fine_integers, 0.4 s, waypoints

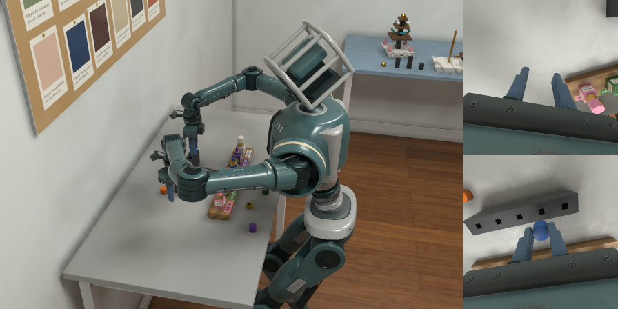R 490 -185 115, 1 0 -100, 0 -100 0, 26. L 458 133 122, -1 1 -100, -54 -84 0, 40. Base. Camera -51 1496 1208, 19 -82 -54, -98 -22 0
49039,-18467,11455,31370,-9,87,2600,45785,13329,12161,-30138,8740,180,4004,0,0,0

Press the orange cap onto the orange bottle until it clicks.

35736,-18355,14003,31386,-16,-51,53,54080,1991,10881,-30284,8332,-13,4004,3,-9,-2
